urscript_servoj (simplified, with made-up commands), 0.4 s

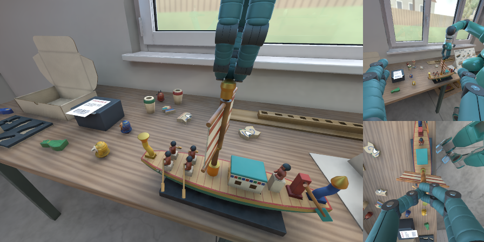R joints 110 70 -89 129 105 -75 -62, 337 -149 253, 0 3 -100, -79 62 2, 0, tips 0 -6 145, 12 0 144, -12 1 144. L joints 7 44 63 123 -52 90 -116, 277 354 432, 50 -86 -11, -86 -51 0, 126, tips 0 75 145, 12 -74 147, -12 -74 147. Torso joints 479. Base. Head -20 33. Camera 190 -30 293, 79 -29 -54, -34 -94 0
right: servoj([1.9280, 1.2140, -1.5490, 2.2589, 1.8387, -1.3079, -1.0830])
right: rq_move(255)
right: set_thumb([0.000, -0.006, 0.145])
right: set_index([0.012, 0.000, 0.144])
right: set_middle([-0.012, 0.001, 0.144])
left: servoj([0.1271, 0.7716, 1.0941, 2.1491, -0.9042, 1.5784, -2.0256])
left: rq_move(0)
left: set_thumb([0.000, 0.075, 0.145])
left: set_index([0.012, -0.074, 0.147])
left: set_middle([-0.012, -0.074, 0.147])
set_torso([0.479])
set_base([0.000, 0.000, 0.0000])
set_head([-0.3485, 0.5766])

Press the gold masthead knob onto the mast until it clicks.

right: servoj([1.9358, 1.2198, -1.5383, 2.2602, 1.8561, -1.3199, -1.0852])
right: set_thumb([0.000, -0.003, 0.143])
right: set_index([0.012, 0.000, 0.145])
right: set_middle([-0.012, 0.001, 0.145])
left: servoj([0.1284, 0.7746, 1.1012, 2.1509, -0.8989, 1.5772, -2.0234])
